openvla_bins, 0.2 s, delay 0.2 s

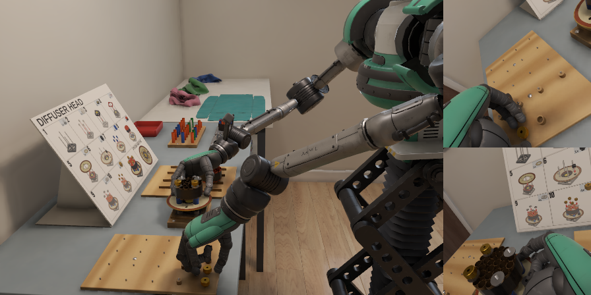R -76 109 936, -7 77 -63, -100 -2 9, 44, tips 18 7 125, 16 88 126, 6 44 72, -10 41 64, -21 39 58. L -27 223 714, 3 94 34, 100 1 -10, 24, tips 15 -28 124, 24 -67 125, 6 -67 125, -10 -40 62, -22 -40 56. Base. Camera 1296, -2 -94 -34

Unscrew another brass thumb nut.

128 128 128 128 128 128 117 128 128 128 128 128 128 128 128 128 128 128 128 128 128 128 127 122 126 128 130 129 66 128 128 128 128 128 128 128 128 128 128 128 128 128 128 128 128 128 128
